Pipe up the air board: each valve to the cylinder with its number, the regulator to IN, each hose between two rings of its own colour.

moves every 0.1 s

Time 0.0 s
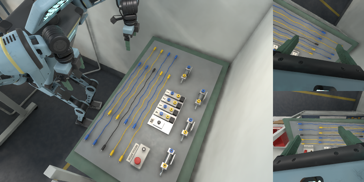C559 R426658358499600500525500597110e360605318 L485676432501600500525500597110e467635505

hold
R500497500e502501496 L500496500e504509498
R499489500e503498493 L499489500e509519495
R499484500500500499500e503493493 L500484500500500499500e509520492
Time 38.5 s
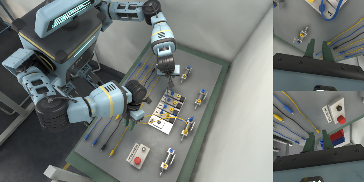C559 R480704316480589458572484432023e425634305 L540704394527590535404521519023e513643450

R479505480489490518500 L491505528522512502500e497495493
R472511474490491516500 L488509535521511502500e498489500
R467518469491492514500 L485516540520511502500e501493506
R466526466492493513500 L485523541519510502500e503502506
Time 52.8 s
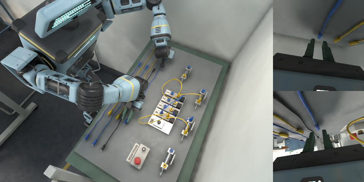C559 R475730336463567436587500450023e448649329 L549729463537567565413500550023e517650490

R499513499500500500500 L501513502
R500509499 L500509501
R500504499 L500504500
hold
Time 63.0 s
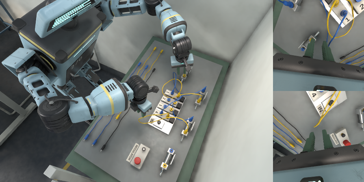C559 R497704336507599491566488426023e425637307 L557704400520598500402520501023e516642470

B475522500
B476521500
L500500500 B484514499
hold
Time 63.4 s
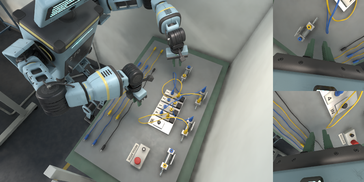C559 R492703349508599490566487426023e420637319 L552703413520598499402520501023e512642482

hold
hold
hold
hold
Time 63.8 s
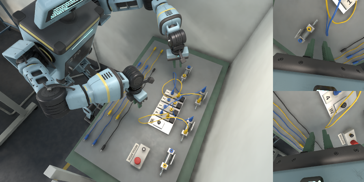C559 R493704347508599490566488426023e420637319 L553704411520598500402520501023e512642481

hold
hold
R489500488496498505500 L492500503507503500500
R477500476491496510500 L483500508513506499500
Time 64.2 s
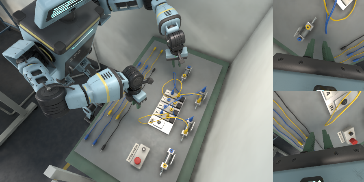C559 R490703344503599486568488428023e420637318 L550704412520598506402520506023e512641481

R467499467488495513500 L476499511518509499500
R463499463486494515500 L473499512522510499500
R462499460485494516500 L473499513523510499500
R463501461485494517500e491491497 L474500512523510499500
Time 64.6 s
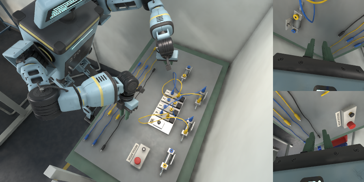C559 R474703328484593466577490437023e415634316 L539703418525591533405517526023e510638474

R465501464484493517500 L476501512524510500500
R468502467484493516500 L477503511523510500500
R469507467486494515500 L477507511521510500500
R469512467488495513500 L477511510518508499500
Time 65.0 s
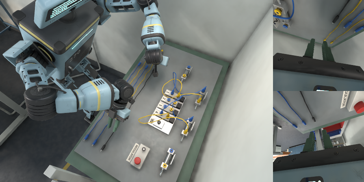C559 R459706313469577445584496446023e413632315 L529705422533576556410506544023e507637464

R469523469491496510500 L477520509514506499500
R473531472493497507500 L479528507509504500500
R480531479495498505500 L484529506507503500500
R488524487497499504500 L490523504505502500500e498512489
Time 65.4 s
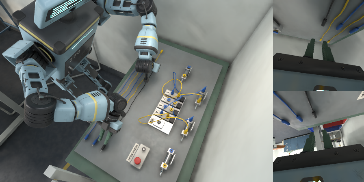C559 R449717303464568436587500450023e409638311 L521716425537567564413501549023e506642458

R494513494498499502500 L495513502e498506492
hold
hold
hold
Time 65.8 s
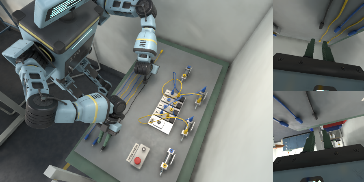C559 R448720302463567435587500451023e410640310 L520718425537567565413500550023e506644456

R500508500500501500500 L501508501
R499516499 L501516502
R498522498500501500500 L501521503
R498523498500502500500e507511502 L501523503
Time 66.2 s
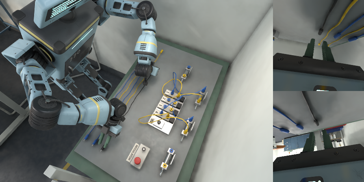C559 R447725301462567436586500450023e411644310 L521724426537567565413500550023e506647456

R498522498e507512502 L501522503
R499518498e501515498 L502518503
R499513499e497514496 L501512502
R499508499e496511496 L500508500
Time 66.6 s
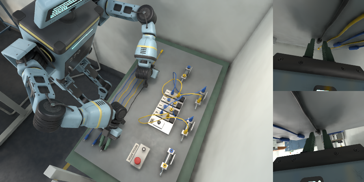C559 R447734301461567436586500448023e412649310 L521732427537567565413500550023e506652456

R500504499 L500505500
hold
R500501500
R500501500500500500477 L500501500500500500477
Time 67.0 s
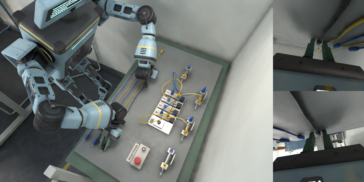C559 R447734300461567436586500448023e412651309 L521733427537567564413500550022e506653455

hold
hold
hold
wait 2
R502489500502501496500 L500489497496498501500
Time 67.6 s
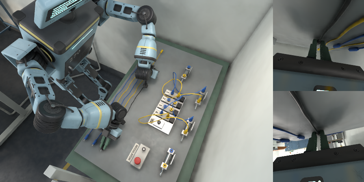C559 R447734300461567436586500448011e412651310 L521733427537567565413500550011e506653455

R504474500504504493500 L499475492492497501500
R506458501506506489500 L498459486488495500500
R508450502507508487500 L497452481486493501500
R512446501508509485500e484484496 L497448472484492501500e497469509
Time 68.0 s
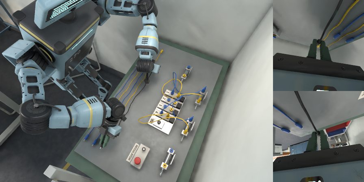C559 R449718301468577445580492441011e403642306 L521717422532577555410507543011e507643461

R515450500508509484500e478478496 L496453465482491501500e494474504
R516463500509510482500e480483497 L496464462480491501500
R517476501510511481500e482492496 L496476464479490501500
R516487501511512481500e482500494 L496487466478489501500
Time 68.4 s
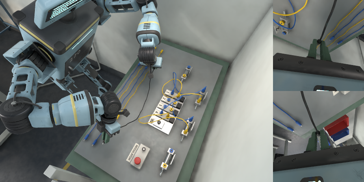C559 R456702301482590460567482428011e394636304 L519701406525591534405516527011e506635462

R517490501510512480500 L498491466477489500500
R517494501510511479500 L497494465477490501500
R518496501510511479500 L496496463477490501500
R520497500511512479500 L497497460477489501500
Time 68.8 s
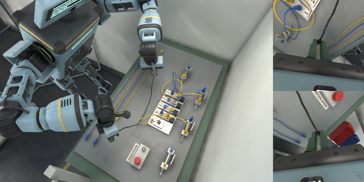C559 R464698302505597476546476414011e386638301 L517698391520598505402520505011e507636464

R520499500511512480500 L497499459477489501500
R520501500511511480500 L497501460477490500500
R519501500510511480500 L497501462477490500500
R518502500510512479500 L498501465477490501500
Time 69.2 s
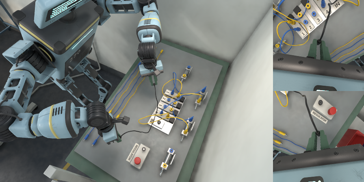C559 R473698302531594488523481405011e379643299 L516698374521595475403517482011e508640464

R517502499510512479500 L499502466477490501500
R518504499510510481500 L498504463478490501500e500511494
R520508498509509483500e493510497 L497507460481491500500
R522517498508509485500 L497515455484493500500
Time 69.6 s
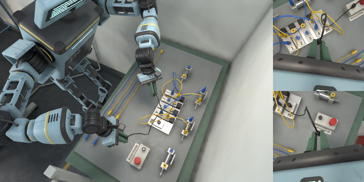C559 R480699301552585494505490401011e374649298 L515699360524584452406508466011e508645461

R522523498506507487500 L497522453487494500500
R518525498504505490500 L498523462490495500500
R512520498503504493500 L498518474493497500500
R506511500502502496500 L499511488496499500500
